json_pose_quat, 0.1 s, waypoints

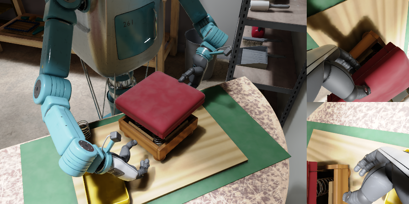R 508 -321 835, -37 86 -36, 67 -2 -74, 51, tips 15 14 125, 21 80 126, 4 80 126. L 440 -63 909, 1 -100 3, 0 3 100, 36, tips 15 -23 124, 21 -73 125, 4 -74 125. Base. Camera 892 -621 1475, -54 51 -67, 69 72 -1
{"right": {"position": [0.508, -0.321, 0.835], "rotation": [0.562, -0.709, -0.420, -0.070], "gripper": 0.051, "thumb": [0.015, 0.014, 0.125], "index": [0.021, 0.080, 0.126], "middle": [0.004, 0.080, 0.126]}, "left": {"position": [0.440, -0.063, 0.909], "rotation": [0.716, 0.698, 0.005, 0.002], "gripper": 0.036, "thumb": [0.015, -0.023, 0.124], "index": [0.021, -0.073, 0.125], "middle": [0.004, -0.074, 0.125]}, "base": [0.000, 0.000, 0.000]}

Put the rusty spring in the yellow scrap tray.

{"right": {"position": [0.491, -0.334, 0.857], "rotation": [0.474, -0.694, -0.539, -0.060], "gripper": 0.052, "thumb": [0.016, 0.013, 0.125], "index": [0.021, 0.079, 0.126]}, "left": {"position": [0.423, 0.019, 0.917], "rotation": [0.715, 0.699, 0.003, -0.002], "gripper": 0.021, "thumb": [0.019, -0.059, 0.110], "index": [0.020, -0.048, 0.117], "middle": [0.005, -0.061, 0.121]}, "base": [0.000, 0.000, 0.001]}
